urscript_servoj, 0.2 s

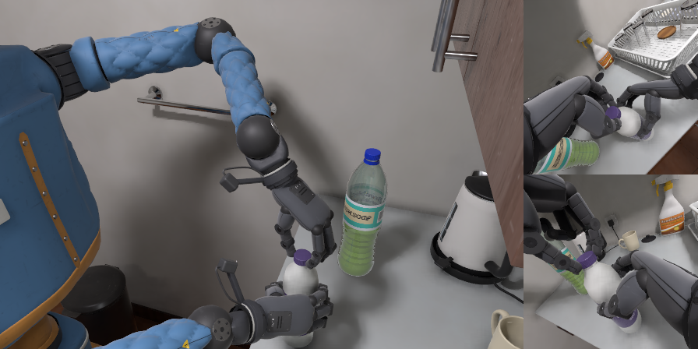R joints 64 10 -91 65 24 -8 118, 582 138 137, -6 88 -47, 100 7 0, 58, tips 16 10 123, 27 84 125, 6 84 125, -15 79 121. L joints 104 35 -115 97 65 -49 61, 580 146 220, -1 0 -100, -97 25 1, 23, tips 19 -28 123, 25 -68 124, 6 -66 124, -14 -43 56. Torso joints 493. Camera 683 -384 717, -27 81 -53, 95 32 0
servoj([1.1224, 0.1698, -1.5955, 1.1364, 0.4142, -0.1351, 2.0517]) # right
rq_move(102) # right
set_thumb([0.016, 0.010, 0.123]) # right
set_index([0.027, 0.084, 0.125]) # right
set_middle([0.006, 0.084, 0.125]) # right
set_ring([-0.015, 0.079, 0.121]) # right
servoj([1.8177, 0.6089, -2.0048, 1.6895, 1.1351, -0.8476, 1.0702]) # left
rq_move(195) # left
set_thumb([0.019, -0.028, 0.123]) # left
set_index([0.025, -0.068, 0.124]) # left
set_middle([0.006, -0.066, 0.124]) # left
set_ring([-0.014, -0.043, 0.056]) # left
set_torso([0.493])

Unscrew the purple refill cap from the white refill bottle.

servoj([1.1194, 0.1717, -1.5904, 1.1376, 0.4105, -0.1360, 2.0508]) # right
rq_move(142) # right
set_thumb([0.019, 0.038, 0.118]) # right
set_index([0.026, 0.067, 0.123]) # right
set_middle([0.006, 0.073, 0.123]) # right
set_ring([-0.016, 0.076, 0.120]) # right
servoj([1.8035, 0.5233, -1.9791, 1.6919, 1.0370, -1.1251, 1.5023]) # left
rq_move(235) # left
set_thumb([0.021, -0.051, 0.115]) # left
set_index([0.024, -0.055, 0.120]) # left
set_middle([0.006, -0.055, 0.119]) # left
set_ring([-0.013, -0.042, 0.056]) # left
